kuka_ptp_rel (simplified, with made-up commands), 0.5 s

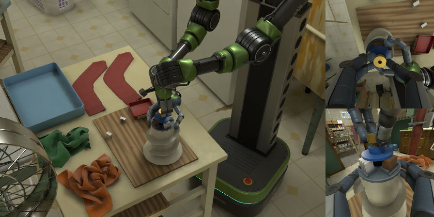R joints 0 1 75 88 -64 -5, 620 -67 157, 90 41 -17, 42 -91 0, 81, tips 0 -50 145, 12 48 146, -12 49 146. L joints -21 42 57 40 -105 87, 626 -63 231, 0 1 -100, -56 -83 -1, 19, tips 0 21 144, 12 -17 146, -12 -15 145. Torso joints 745. Base. Camera 1493 619 1309, -56 -44 -70, -62 79 0

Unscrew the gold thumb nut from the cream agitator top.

R: GRIP(66.1)
L: PTP_REL {A1 -1.37, A2 -11.53, A3 20.39, A4 -10.34, A5 25.51, A6 48.01}
L: GRIP(3.6)
L: SET_thumb({thumb_x 0.0, thumb_y 1.2, thumb_z 1.3})
L: SET_index({index_x 0.0, index_y 1.4, index_z 0.5})
L: SET_middle({middle_x 0.0, middle_y -0.3, middle_z 0.7})
